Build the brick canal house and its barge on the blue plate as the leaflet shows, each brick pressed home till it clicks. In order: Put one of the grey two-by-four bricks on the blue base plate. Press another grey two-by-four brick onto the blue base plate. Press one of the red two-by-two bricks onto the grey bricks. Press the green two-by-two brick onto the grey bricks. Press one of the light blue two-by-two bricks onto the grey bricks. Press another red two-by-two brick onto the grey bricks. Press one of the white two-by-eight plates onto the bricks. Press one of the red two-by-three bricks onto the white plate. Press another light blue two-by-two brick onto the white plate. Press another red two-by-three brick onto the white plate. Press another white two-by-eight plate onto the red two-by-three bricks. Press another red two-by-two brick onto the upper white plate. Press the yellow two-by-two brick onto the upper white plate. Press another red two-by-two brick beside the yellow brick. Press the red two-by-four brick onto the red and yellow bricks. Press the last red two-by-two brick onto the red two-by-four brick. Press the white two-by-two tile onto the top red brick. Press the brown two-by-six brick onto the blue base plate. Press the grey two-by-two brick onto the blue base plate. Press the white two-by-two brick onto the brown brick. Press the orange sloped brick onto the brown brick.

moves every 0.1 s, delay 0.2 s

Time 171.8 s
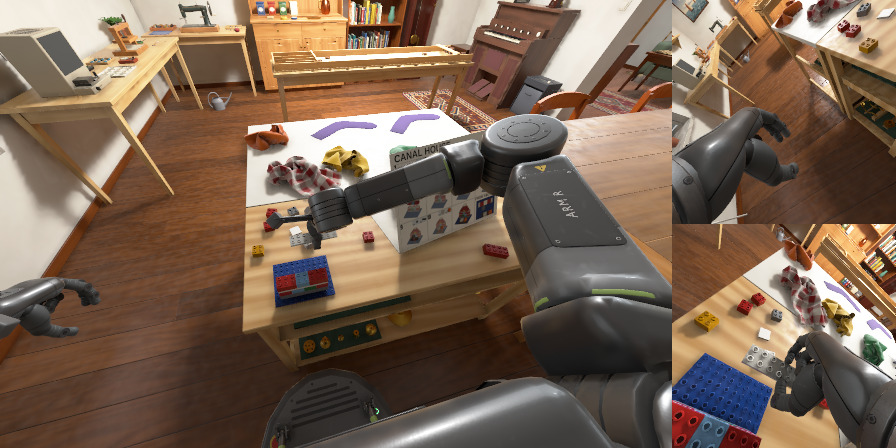C549 R488619340495600494478504597016t517525607i518567608m506545565r490542558l478541552e571544329 L378612293500600500514500401042t515482624i524425625m507425626r490459566l479461560e372543193 E487546

R491504458498500501500e478504503
R494511470
R498513487
R500512496
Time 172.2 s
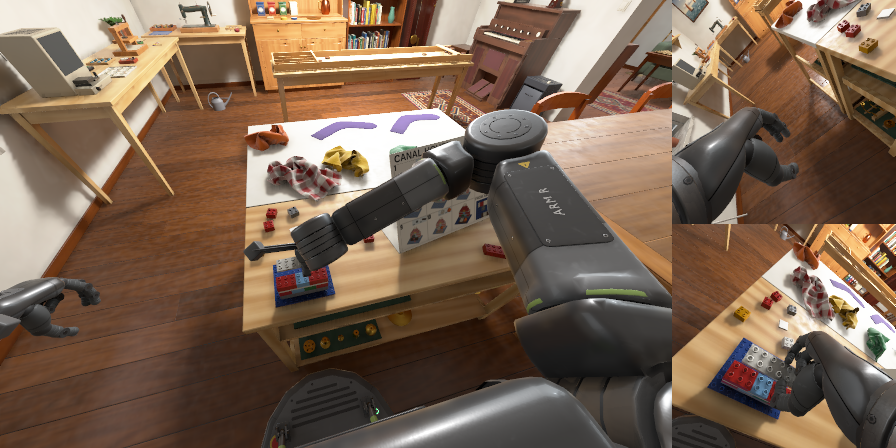C549 R484619322493599492478506597016t517525607i518567608m506545565r490542558l478541552e563545330 L379612293500600500514500401042t515482624i524425625m507425626r490459566l479461560e372543194 E487546

R501508500
hold
hold
R501500500
